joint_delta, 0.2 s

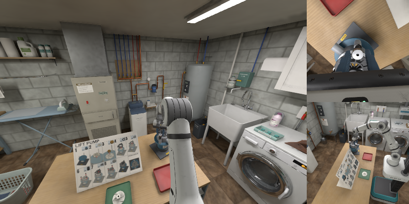R joints 14 32 90 0 58 -165, 620 -140 217, 0 0 -100, 49 87 0, 34. Torso joints 592. Base. Camera 12 121 780, 87 -29 -39, -32 -95 0

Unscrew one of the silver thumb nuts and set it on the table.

R501502502500496764500 B500500500
